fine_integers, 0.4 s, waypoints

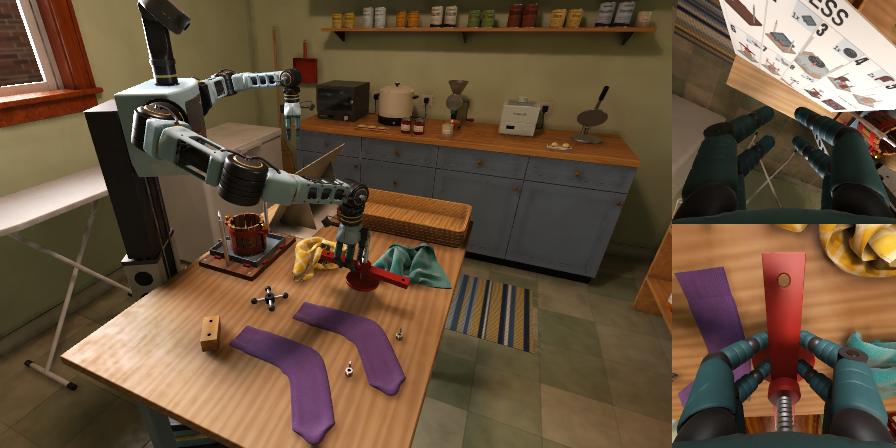R 542 -269 114, -2 1 -100, 57 82 0, 22, tips 18 -19 130, 19 19 130, -19 19 131, -19 -20 130. L 408 365 328, 0 0 -100, -4 -100 0, 20, tips 18 18 131, 19 -18 131, -19 -18 131, -19 18 131. Base. Camera 391 -1175 725, 11 88 -47, 99 -12 0
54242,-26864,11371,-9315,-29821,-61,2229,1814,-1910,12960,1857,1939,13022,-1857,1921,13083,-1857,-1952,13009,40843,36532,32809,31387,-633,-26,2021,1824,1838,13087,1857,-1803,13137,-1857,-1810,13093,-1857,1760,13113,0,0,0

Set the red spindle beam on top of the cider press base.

45693,-17752,21645,-16162,-26912,-65,766,1830,1787,10627,1857,-3054,8686,-1857,-3183,8595,-1857,2953,8775,40758,36615,32799,31381,-634,-3,2060,1826,1804,13174,1857,-1839,13146,-1857,-1809,13144,-1857,1798,13147,1,0,0
